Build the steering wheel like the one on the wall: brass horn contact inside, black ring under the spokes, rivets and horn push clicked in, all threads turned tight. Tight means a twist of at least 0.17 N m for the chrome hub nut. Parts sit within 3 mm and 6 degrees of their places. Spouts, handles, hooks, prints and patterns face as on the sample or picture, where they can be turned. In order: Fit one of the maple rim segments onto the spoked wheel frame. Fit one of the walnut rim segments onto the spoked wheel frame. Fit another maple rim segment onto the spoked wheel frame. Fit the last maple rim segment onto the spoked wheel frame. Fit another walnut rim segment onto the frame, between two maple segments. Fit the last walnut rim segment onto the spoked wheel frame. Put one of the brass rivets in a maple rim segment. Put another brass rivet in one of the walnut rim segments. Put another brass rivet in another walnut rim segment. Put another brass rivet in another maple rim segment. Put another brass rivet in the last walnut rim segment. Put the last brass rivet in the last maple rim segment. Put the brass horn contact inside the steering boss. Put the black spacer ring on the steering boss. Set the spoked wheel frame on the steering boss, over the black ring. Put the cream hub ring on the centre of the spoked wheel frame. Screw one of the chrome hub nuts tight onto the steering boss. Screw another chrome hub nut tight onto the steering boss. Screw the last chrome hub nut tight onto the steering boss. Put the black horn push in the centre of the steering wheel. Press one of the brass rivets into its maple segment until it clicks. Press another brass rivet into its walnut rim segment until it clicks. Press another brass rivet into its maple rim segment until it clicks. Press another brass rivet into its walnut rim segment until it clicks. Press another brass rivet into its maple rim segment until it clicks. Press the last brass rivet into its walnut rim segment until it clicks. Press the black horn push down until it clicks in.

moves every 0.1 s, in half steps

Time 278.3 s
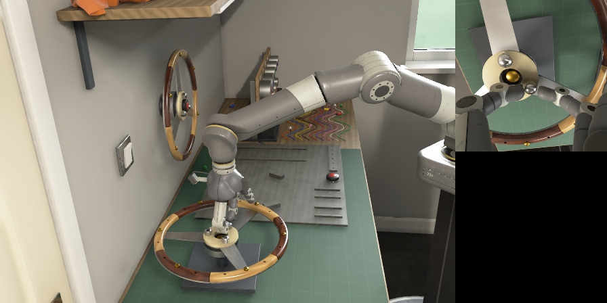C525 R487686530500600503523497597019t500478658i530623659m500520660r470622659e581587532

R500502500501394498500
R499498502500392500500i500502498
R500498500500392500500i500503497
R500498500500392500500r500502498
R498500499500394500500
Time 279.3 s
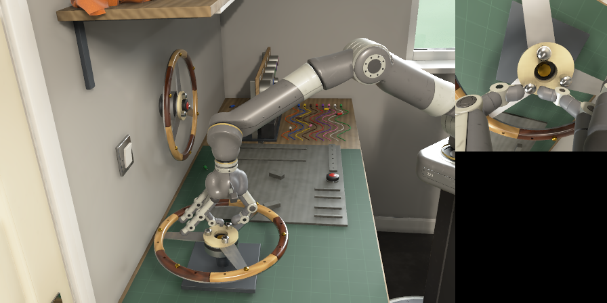C525 R487686529497600500403497475019t500478658i530622659m500520660r470623659e579581548

R500500500500398500500
R500500500500400500500
R500500500500402500500
R500500500500402500500
R502500501501402498500
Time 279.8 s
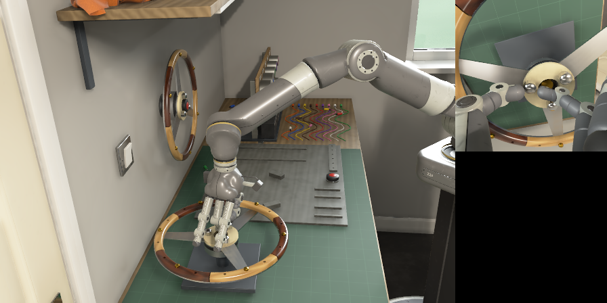C525 R487686529498600497466497406019t500478658i530622659m500520660r470623659e578583556

R503500499501402498500
R501500498500402500500e490514526
R500500500500400500500e486522544
R502500501500398500500e480532557
R500500500500396500500e480542561
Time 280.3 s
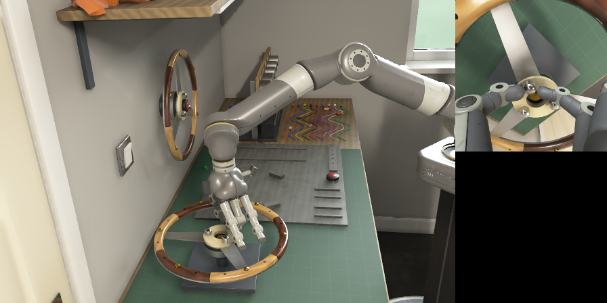C525 R488686529501600498558498419019t500478658i530622659m500520660r470623659e574588566

R500500500500402500500e481544553
R499500502500440500500
R500500500500480500500
hold
hold
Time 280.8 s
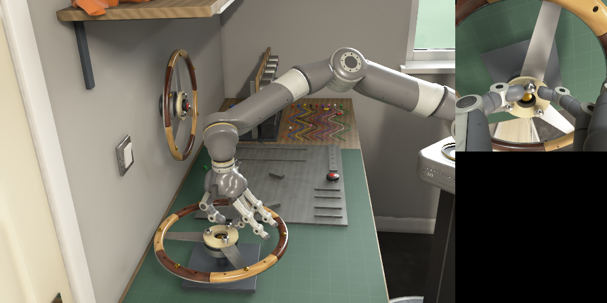C525 R488686529502600499589498455019t500478658i530622659m500520660r470623659e572594573

R499500502500510500500t500504500i500502498m500496500r500502498
R500498500500518500500t500505500m500495500
R501498498500520500500m500495500e498504504
R501500498500526500500t500499500i500503497m500495500
R501502498500556500500t500501499m500498499r500502498e506480478
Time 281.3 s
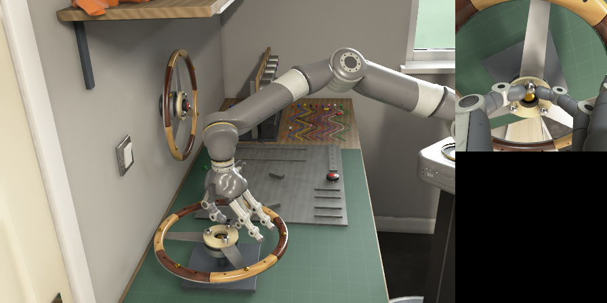C525 R487686529502600498580497440013t500480659i530621660m500516661r470622659e572594573

R500502500500590500500t500503498i500501499m500495497r500500499e515460450
R500498500500604500500t500505497i500497503m500493495r500496504e518456438
R500498500500604500500i500493505r500493506e519462436
R500498500500602500500t500506497i500492506m500493496r500493506
R500498500499600502500i500492506r500493505
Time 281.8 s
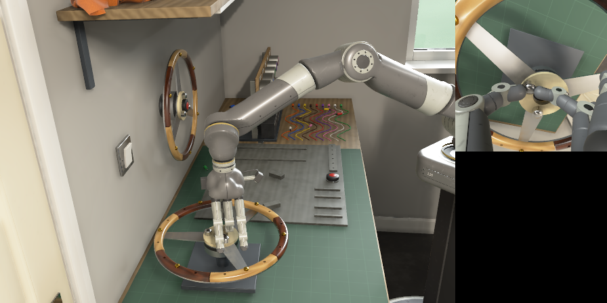C525 R487686529500600497499497400012t500480658i530614666m500515660r470615665e576585559

R500498500499598502500i500492505r500494504
R500498500500596500500
R500498500500598500500
R500498500500598500500i500494503r500502498
R500498500500598500500i500493504
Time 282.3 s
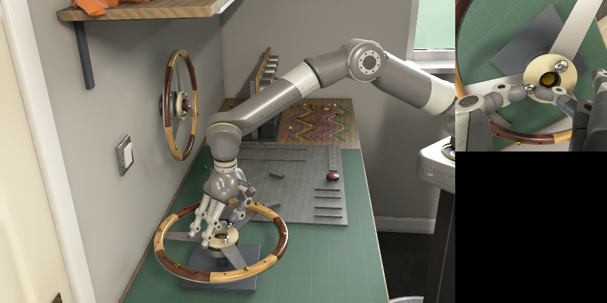C525 R487686529497600498418497443012t500480658i530605671m500515660r470604673e578582552

R500498500500600500500
R500498500500602500500i500494503
R500498500500604500500
R500498500502604501500
R500498500502602501500
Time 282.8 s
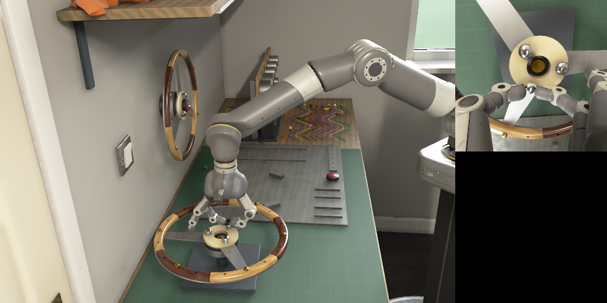C525 R487686530497600501407497537012t500480658i530597676m500515660r470602674e580582544

R500498500499602502500i500498501
R500498500499604502500
R500500500500608500500
R500500500500608500500
R500500500500608500500
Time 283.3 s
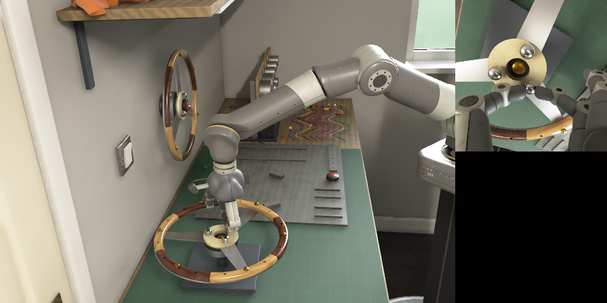C525 R487686530499600503483497599012t500480658i530595676m500515660r470602674e581584536

R500500500500608500500
R500500500500608500500
R500500500500608500500
R500500500500608500500
R500500500500608500500
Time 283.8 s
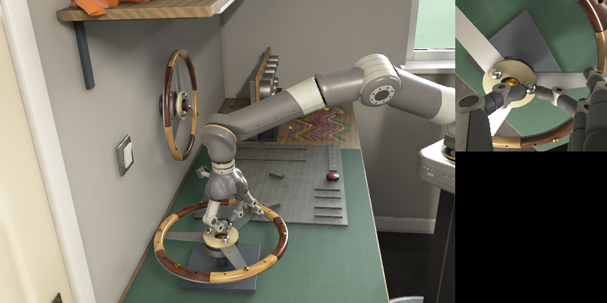C525 R487687530502600501577498564012t500481658i530595676m500516660r470602674e581589529

R500500500500608500500
R500500500500608500500
R500500500500600500500
R500500500501562498500
hold
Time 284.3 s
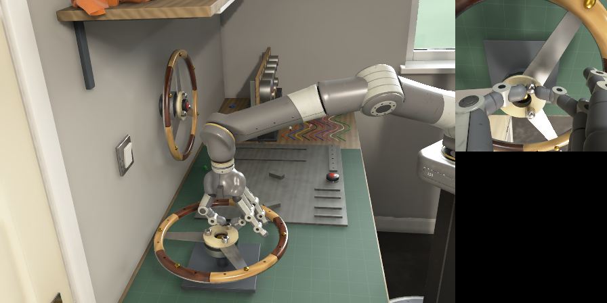C525 R488687530503600499598497480012t500481658i530595676m500516660r470602674e581593523

R500500500500502500500
hold
hold
R500500500500492500500t500504498m500494498r500505497
R500500500500484500500t500501499m500498499r500502499
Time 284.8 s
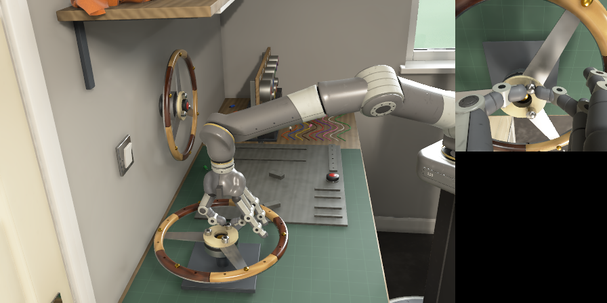C525 R488687530503600500598497481012t500481658i530595676m500516660r470602674e581593523

R500500500500480500500t500499500m500501500r500501500
R500500500500474500500t500497500m500502500
R502500501500442500500t500496500m500504500
R501498503500408500500t500497500i500508496r500506496
R499498502500394500500i500517491r500514491
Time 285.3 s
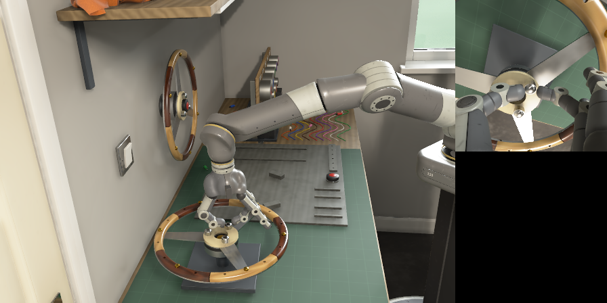C525 R488686530502600501596498528018t500478658i530596676m500519660r470603673e581591526

R500500500500392500500i500521487r500517488
R500500500500392500500i500518487r500514489
R499500502500392500500i500510492r500509493
R499498502500392500500i500509493r500505496
R500498500500392500500t500501500i500508493
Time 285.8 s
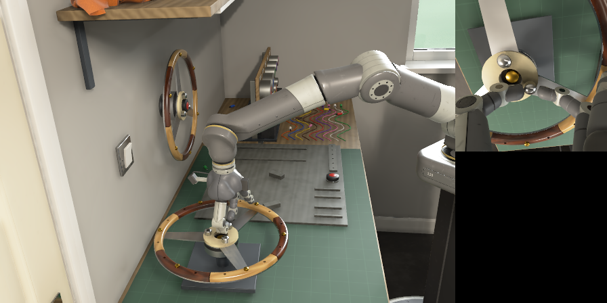C525 R487686530500600503523497597020t500477658i530618663m500520660r470620661e581586532

R501500498500392500500i500505496r500504496
R498500499500392500500i500504497
R498500499500392500500
R500500500500394500500
R500498500500396500500
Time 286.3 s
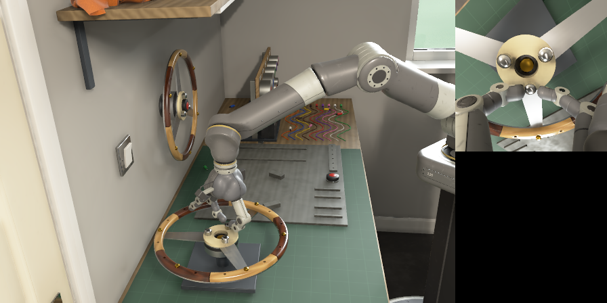C525 R487686530497600502427497569019t500478658i530624658m500520660r470624657e581583540

R500498500500396500500
R500500500500398500500e495496538
R500500500500398500500
R500500500501398498500
R501498498501398498500i500502498
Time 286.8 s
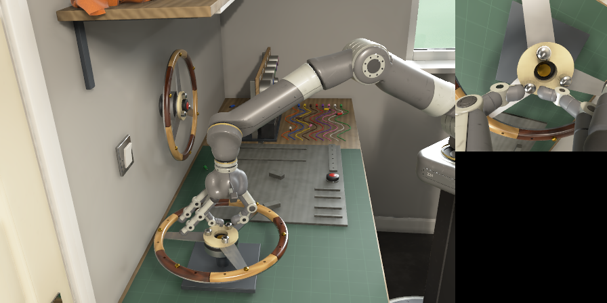C525 R487686530497600499403497475019t500478658i530623658m500520660r470624657e579582549

R501500498500398500500
R500500500500400500500
R502500501500402500500
R501500498500404500500
R500500500500404500500
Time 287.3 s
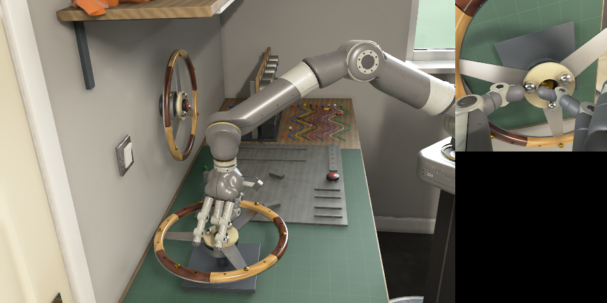C525 R487686529498600497465497406019t500478658i530623659m500520660r470624657e578583556

R500500500500402500500
R502500501501402498500e490514526
R503500499501400498500e486524544
R500502500500398500500e482534558
R499500502500398500500e483540559
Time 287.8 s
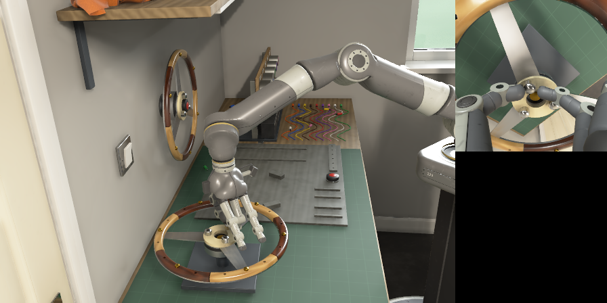C525 R487686529501600498558497418019t500478658i530623659m500520660r470624657e574589566

R500498500500402500500e484542552
R500500500500438500500
R500500500500478500500
hold
hold
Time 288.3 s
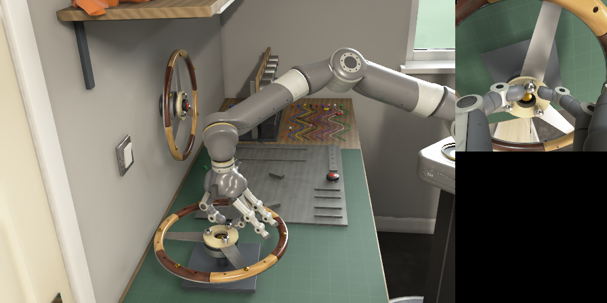C525 R488686529502600499589497455019t500478658i530623659m500520660r470624657e572594573

R499500502500510500500t500503500i500502498m500496500
R500500500500518500500t500505500m500495500
R501500498500520500500m500495500e500502504
R501500498500526500500t500499500m500495500
R501502498500556500500t500501499i500502498m500497499e508480479
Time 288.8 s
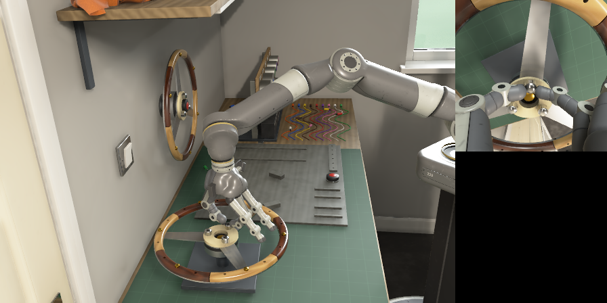C525 R487686529502600498581497441013t500480659i530622659m500516661r470624657e572594573

R501502498500586500500t500503498i500500499m500495497r500496504e515462454
R500498500500600500500t500505497i500496503m500493495r500493506e518458442
R500498500500604500500i500493506r500493506e519462436
R500498500500602500500t500506497i500494505m500492496r500492506
R500496500499600502500i500495503r500492506e511480468
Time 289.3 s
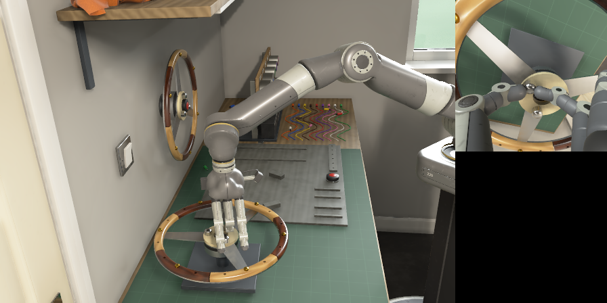C525 R487687529500600497501497400012t500480658i530614666m500515660r470617663e576585559

R500498500499598502500i500495503r500492506
R500498500500598500500r500492505
R500498500500598500500r500492505
R500498500500598500500i500504497r500492505
R500498500500598500500i500505497r500492504
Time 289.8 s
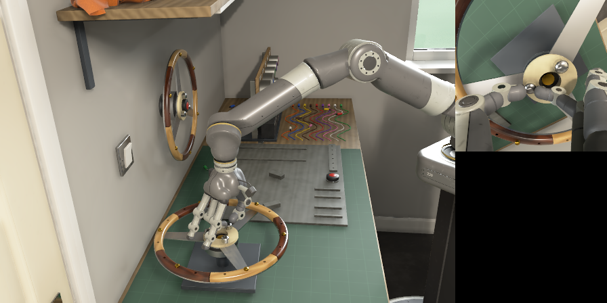C525 R487687529497600498419497441012t500480658i530603674m500515661r470605672e578582552

R500498500500600500500
R500498500500602500500
R500498500500602500500r500495502
R500498500502602501500
R500498500502604501500
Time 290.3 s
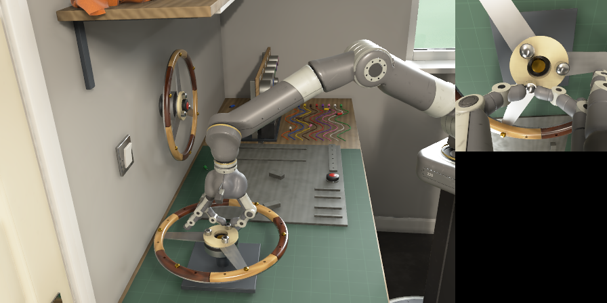C525 R487687530497600501406497535012t500480658i530608670m500515661r470596676e580582544

R500498500500604500500
R500498500499604502500
R500498500502606501500
R500498500500608500500e500512478
R500500500500608500500
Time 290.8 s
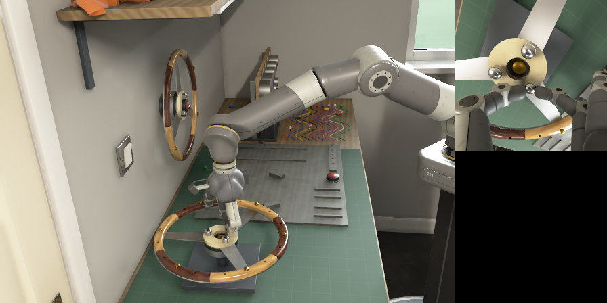C525 R487686530499600503481497598012t500480658i530608670m500515661r470595676e581585536

R500500500500608500500
R500500500500608500500
R500500500500608500500
R500500500500608500500
R500500500500608500500
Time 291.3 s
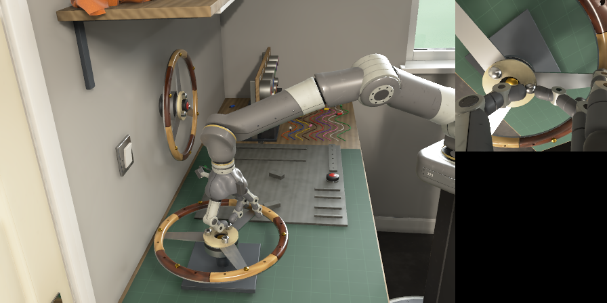C525 R488687530502600502576497565012t500481658i530608670m500515661r470595676e581589529

R500500500502608501500
R500500500500608500500
R500500500500604500500
R500500500500566500500
R500500500500522500500
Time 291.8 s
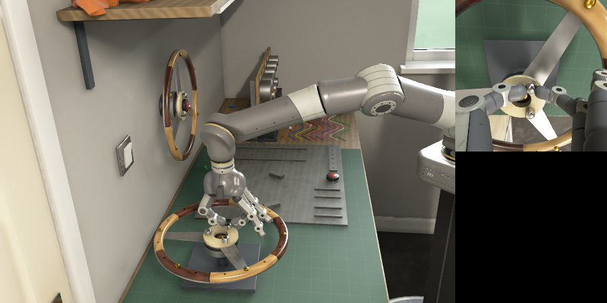C525 R488687529502600499598498480012t500481658i530608670m500515661r470595676e581593523

hold
hold
R500500500500492500500t500503498m500495498
R500500500500484500500t500501500m500499500
R500500500500480500500t500498500m500501500
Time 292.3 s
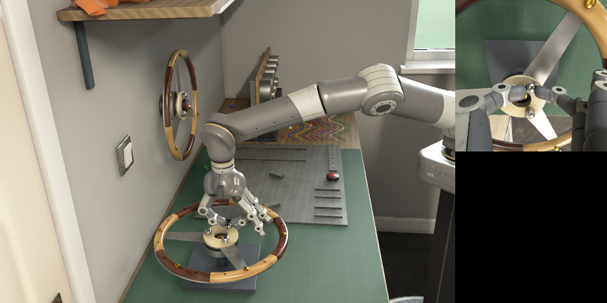C525 R488687529502600499599497484012t500481658i530608670m500516661r470595676e581593524

R500500500500474500500t500497500m500503500
R499500502500442500500t500495500m500505500
R501500503500408500500t500498500i500506496r500511494
R501500503500394500500i500511492m500502499r500517491
R500500500500392500500r500517490
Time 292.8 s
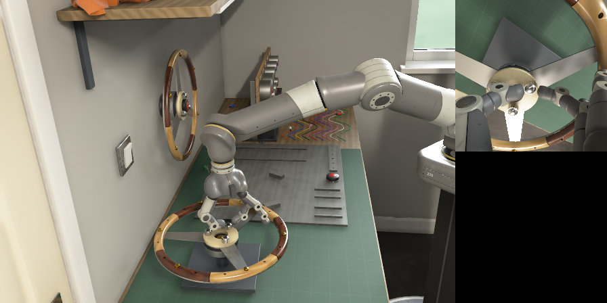C525 R488687530502600501588497548020t500477658i530612667m500520661r470604672e581590528

R498498499500392500500i500506495r500515490
R499500502502392501500i500505496r500513490
R500500500500392500500i500508493r500510492
R500498500501392498500r500507495e498484532
R500500500500392500500i500505496
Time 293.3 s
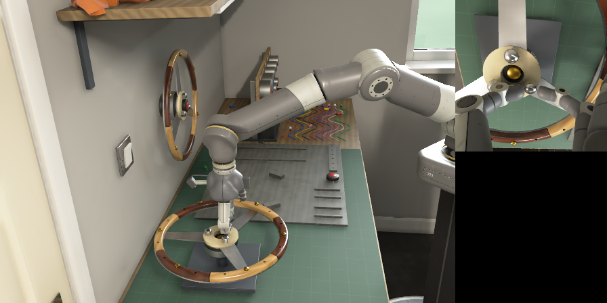C525 R487687530500600503502497600019t500477658i530621660m500520660r470623658e580586534

R499500502500392500500i500504497
R500500500500392500500i500502498
R499500497500394500500
R500498500500394500500i500501499
R500500500501396498500
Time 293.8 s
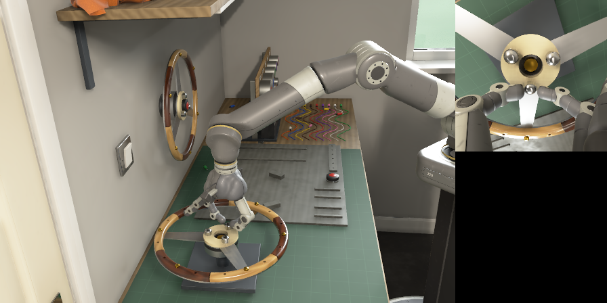C525 R487687530497600502415496552019t500477658i530622659m500520660r470624657e580582543

R500500500500398500500i500503497
R500500500500398500500
R500498500500398500500
R501500498501398498500
R501500498501398498500
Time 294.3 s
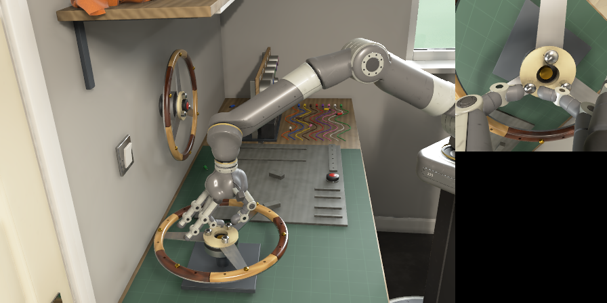C525 R487686529497600499410497457019t500477658i530622659m500520660r470624657e579582550

R500500500500400500500
R500500500500402500500
R502500501500402500500
R500500500500402500500
R502500501501404498500
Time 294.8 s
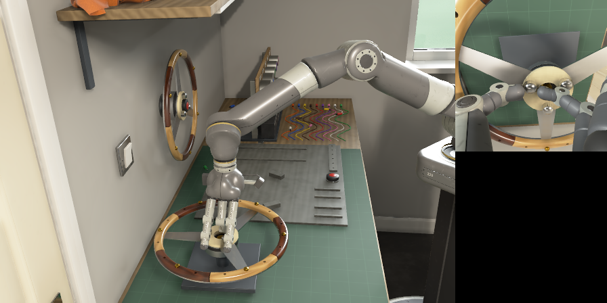C525 R487686529499600497484497401019t500477658i530622659m500520660r470624657e577583557

R501500498501402498500e486522533
R501502498500398500500e483528554
R501502503500394500500e482538562
R502500501500394500500e481544559
R500498500500404500500e483544550
